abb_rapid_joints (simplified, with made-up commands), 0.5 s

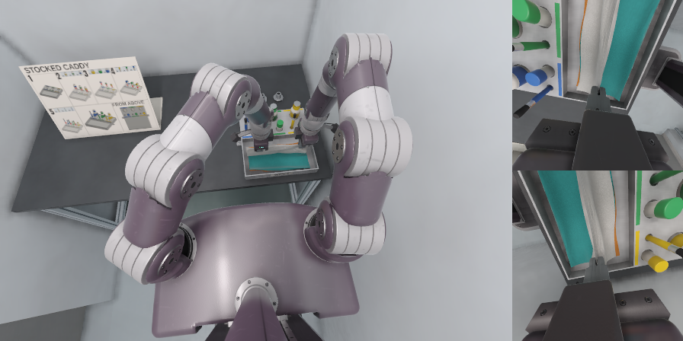R joints 7 38 32 95 3 11 -101, 434 -233 92, 6 0 -100, 100 2 6, 2. L joints -35 49 24 81 -6 24 -50, 432 -62 95, 7 0 -100, -100 0 -7, 2. Torso joints 801. Base. Head -6 66. Camera 3 -8 854, 40 -4 -91, -10 -100 0
T_ROB_R: MoveAbsJ [7.0,38.4,32.1,95.1,2.8,10.9,-100.6], v10, fine, tool0;
T_ROB_R: g_MoveTo 2.3;
T_ROB_L: MoveAbsJ [-35.2,48.6,23.6,81.0,-5.7,23.6,-49.5], v10, fine, tool0;
T_ROB_L: g_MoveTo 1.9;
Set_torso [801.4];
Set_base [0.0,0.0,0.0];
Set_head [-5.7,65.9];

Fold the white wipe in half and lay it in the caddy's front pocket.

T_ROB_R: MoveAbsJ [7.5,33.7,45.4,91.9,15.1,2.9,-113.2], v150, fine, tool0;
T_ROB_R: g_MoveTo 5.6;
T_ROB_L: MoveAbsJ [-37.9,47.7,28.6,83.3,-14.6,15.5,-38.0], v80, fine, tool0;
T_ROB_L: g_MoveTo 0.6;
Set_base [-0.1,0.0,0.0];
